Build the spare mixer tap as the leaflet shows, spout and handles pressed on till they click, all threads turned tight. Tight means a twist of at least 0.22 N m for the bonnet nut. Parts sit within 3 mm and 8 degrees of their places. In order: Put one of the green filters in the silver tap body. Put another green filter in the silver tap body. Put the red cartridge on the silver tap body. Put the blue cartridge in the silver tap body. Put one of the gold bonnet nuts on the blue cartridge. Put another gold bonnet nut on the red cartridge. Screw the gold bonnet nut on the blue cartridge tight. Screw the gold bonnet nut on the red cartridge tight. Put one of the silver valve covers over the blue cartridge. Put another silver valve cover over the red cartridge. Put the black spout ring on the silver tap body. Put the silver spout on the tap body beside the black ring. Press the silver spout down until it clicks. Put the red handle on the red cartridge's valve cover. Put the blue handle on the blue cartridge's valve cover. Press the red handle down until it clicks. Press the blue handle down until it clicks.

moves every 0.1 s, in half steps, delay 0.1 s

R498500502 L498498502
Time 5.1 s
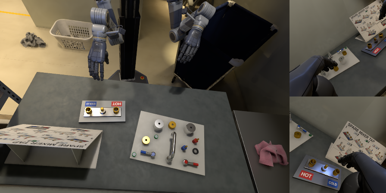C558 R465646374507599491486492401096t515488623i521606624m504606625r487607622l472604602e470657453 L565637405476596487524519595096t515512623i521394624m504394625r487393622l472396602e575657477

R498498502
R500496498498500498500
R499490494495502497500
R498484490495504495500e494498487
R497478484493504493500e489498482
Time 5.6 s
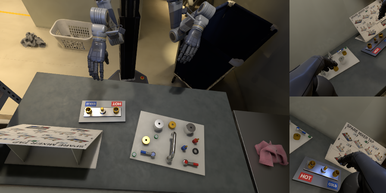C558 R465645373509599489485490402096t515488623i521606624m504606625r487607622l472604602e471657452 L565637405476596487524519595096t515512623i521394624m504394625r487393622l472396602e575657477

R496472478488504492500e491496481
R495466474486506490500e488496478
R493460473484508491500e483494475
R493454471484508489500e481494471
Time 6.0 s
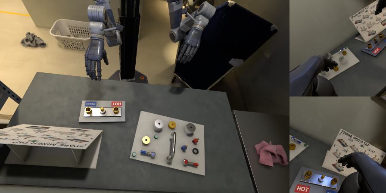C558 R464638367514597480480483404096t515488623i521606624m504606625r487607622l472604602e468656448 L565637405476596487524519595096t515512623i521394624m504394625r487393622l472396602e575657477

R490450469481508487500e476492468
R488446466479508487500e470492467
R486442466479508485500e463492466
R482438467477508486500e460490467
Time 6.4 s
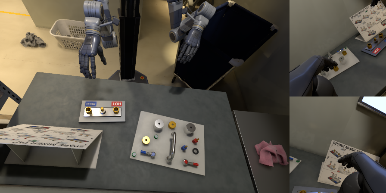C558 R463627359521591465472472408096t515488623i521606624m504606625r487607622l472604602e463654441 L565637405476596487524519595096t515512623i521394624m504394625r487393622l472396602e575657477

R480436469478506488500e454490468
R479436471478506488500e446488469
R477440474479506485500e439488474
R475444476479506487500e433486477
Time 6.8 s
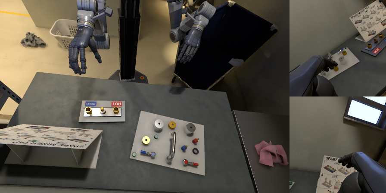C558 R459613351527582450464460416096t515488623i521606624m504606625r487607622l472604602e452652434 L565637405476596487524519595096t515512623i521394624m504394625r487393622l472396602e575657477

R474450480482506489500e430486484
R473456483484504489500e425484489
R471466485486504488500e422484496
R468478489490504490500e419482504
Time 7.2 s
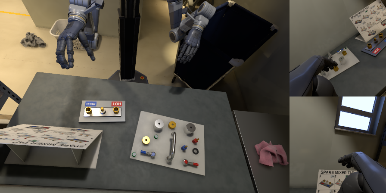C558 R453602345532572438457453423096t515488623i521606624m504606625r487607622l472604602e436648430 L565637405476596487524519595096t515512623i521394624m504394625r487393622l472396602e575657477

R466488492494504491500e419480510
R462498492496504491500e418480519
R460510495500506490500e419480526
R457522497504506489500e423478534
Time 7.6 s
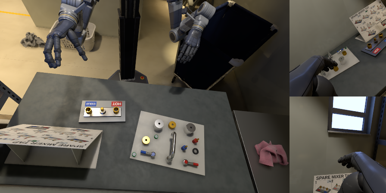C558 R445600343535567435451453426096t515488623i521606624m504606625r487607622l472604602e418644432 L565637405476596487524519595096t515512623i521394624m504394625r487393622l472396602e575657477

R451532500506506489500e428478541
R448538505508508486500e433478546
R447546509512510486500e438478550
R446550514512510486500e442478553
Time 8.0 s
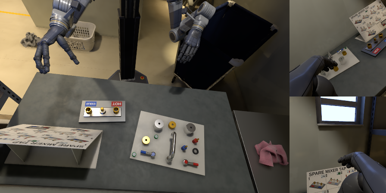C558 R435608343537567436443463427096t515488623i521606624m504606625r487607622l472604602e402640442 L565637405476596487524519595096t515512623i521394624m504394625r487393622l472396602e575657477

R446554516512512486500e449478554
R447554520514512485500e457478554
R447554524513512483500e465480553
R450554525511512484500e471482552
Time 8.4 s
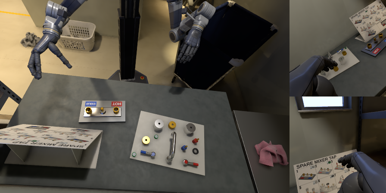C558 R423621346540569439433477430096t515488623i521606624m504606625r487607622l472604602e391635454 L565637405476596487524519595096t515512623i521394624m504394625r487393622l472396602e575657477

R454552526512512486500e474482549
R458546526510512486500e479482544
R464540525510510486500e485486539
R470534524508510488500e488488533
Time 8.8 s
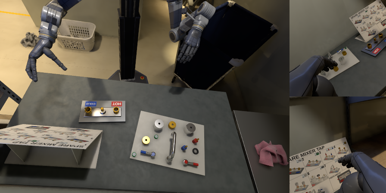C558 R413632351542569441424491435096t515488623i521606624m504606625r487607622l472604602e385632466 L565637405476596487524519595096t515512623i521394624m504394625r487393622l472396602e575656477

R476528523506508491500e491490528
R483522519505506493500e494492521
R488516512503506495500e496494513
R493508507
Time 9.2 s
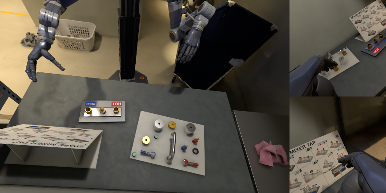C558 R408638356544568441420499439096t515488623i521606624m504606625r487607622l472604602e384630473 L565637405476596487524519595096t515512623i521394624m504394625r487393622l472396602e575656477

R497502505
hold
hold
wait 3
R503496506
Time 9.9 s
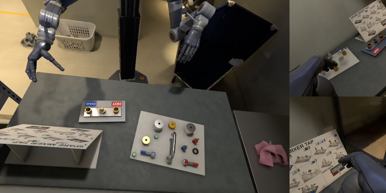C558 R407639356544568441420500440096t515488623i521606624m504606625r487607622l472604602e383630474 L565637405476596487524519595096t515512623i521394624m504394625r487393622l472396602e575656477

hold
hold
hold
L498504498500506500500
L493508493502514500500
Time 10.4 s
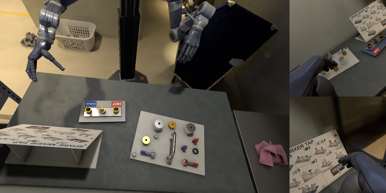C558 R407639356544568441420500440096t515488623i521606624m504606625r487607622l472604602e383630474 L565637405476596487524519595096t515512623i521394624m504394625r487393622l472396602e575656477

L487514486504522497500
L484520480506528497500
L480522477506534497500
L480522477505536495500
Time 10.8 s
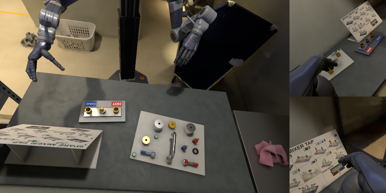C558 R407639356544568441420500440096t515488623i521606624m504606625r487607622l472604602e383630474 L562640402476597494539516591096t515512623i521394624m504394625r487393622l472396602e577655474

L480524477505536495500
L478524478506534497500
L478524478506534497500
L479524475506536497500
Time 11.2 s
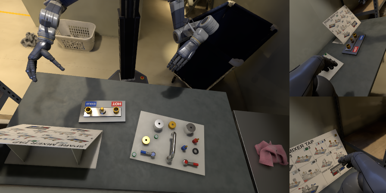C558 R407639356544568441420500440096t515488623i521606624m504606625r487607622l472604602e383630474 L557646397478598505563510577096t515512623i521394624m504394625r487393622l472396602e580651468

L479524475506536497500
L478524478506536497500
L478522478506536497500
L478522478506534497500
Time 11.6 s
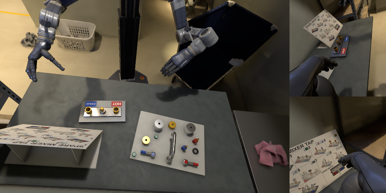C558 R407639356544568441420500440096t515488623i521606624m504606625r487607622l472604602e383630474 L552651391484598515582505557096t515512623i521394624m504394625r487393622l472396602e581645459

L483520483505528495500
L488514488504522497500
L493508493502514500500
L495504497500508500500
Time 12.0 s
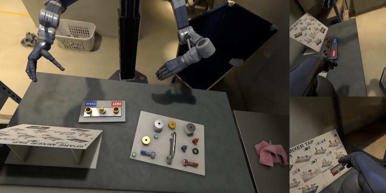C558 R407639356544568441420500440096t515488623i521606624m504606625r487607622l472604602e383630474 L549656387490597522593501537096t515512623i521394624m504394625r487393622l472396602e581639451

hold
L500500502
hold
hold
hold
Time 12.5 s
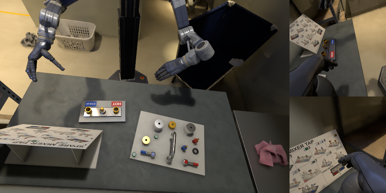C558 R407639356544568441420500440096t515488623i521606624m504606625r487607622l472604602e383630474 L548656386491597523594501534096t515512623i521394624m504394625r487393622l472396602e580638450

hold
L503498504
L503498506
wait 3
Lm500501500
Li498500500m500515500r500508501l500501501
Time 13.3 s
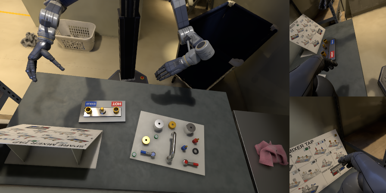C558 R407639356544568441420500440096t515488623i521606624m504606625r487607622l472604602e383630474 L548656387491597523594501534096t515512623i521394624m504394625r487393622l472396602e580639450

Li496500500m500547485r500538496l502520507
Li495500500m501556465r502563471l505552499
Li496500500m502544453r502555450l507563472
Lm502519463r502529450l505544452
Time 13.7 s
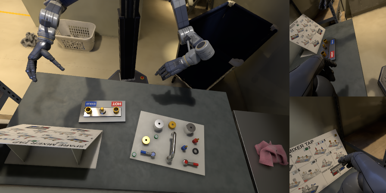C558 R407639356544568441420500440096t515488623i521606624m504606625r487607622l472604602e383630474 L548656387491597523594501534077t515512623i517395624m505446603r488445608l475432608e580639450

Lr501506471l502515459
Ll500500480
Lm500500498
Rm500499500 Lm500500499r500500498l501500498
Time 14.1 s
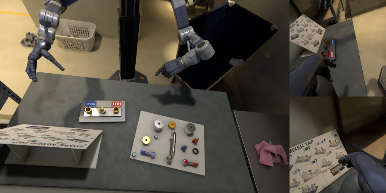C558 R407639356544568441420500440096t515488623i521606624m504606625r487607622l472604602e383630474 L548656387491597523594501534072t515512623i515395624m506456575r490460567l478461561e580639450

Ri498500500m500485500r500492501l500499501
Ri496500500m500453485r500462496l502480507
Ri495500500m501444465r502437471l505448499
Ri496500500m502456453r502445450l507437472
Rm502481463r502471450l505456452
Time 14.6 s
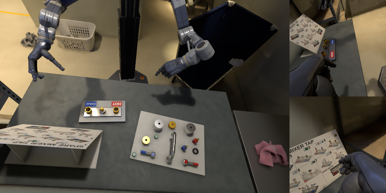C558 R407639356544568441420500440081t515488623i518606624m504563612r487569617l473582609e383630474 L548656387491597523594501534072t515512623i515395624m506456574r490460566l479461560e580639450

Rr501494474l502485459
Rm501499493l500500480
Rr501500498
Rl501500498 B501502499
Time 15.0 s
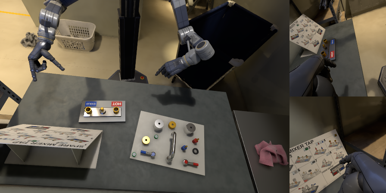C558 R407639356544568441420500440072t515488623i515605624m506544575r490540570l478539562e383630474 L548656387491597523594501534072t515512623i515395624m506456574r490460566l479461560e580639450

Rr500500498 B506507494
Rr500500498 B513514488
B519521481
B525528476
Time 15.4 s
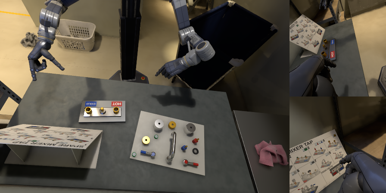C558 R407639357543568440419500442072t515488623i515605624m506544574r490540568l479539560e386630474 L548656385492597522595500532072t515512623i515395624m506456574r490460566l479461560e583639447

B531534471
B536539466
B539542462
B542545459
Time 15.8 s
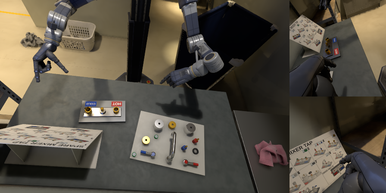C558 R412639354537568437414500449072t515488623i515605624m506544574r490540567l479539560e401630473 L555656369494597523597501524072t515512623i515395624m506456574r490460566l479461560e594638429

B544548458
R500498502 B545549457
B546549456
B545548457
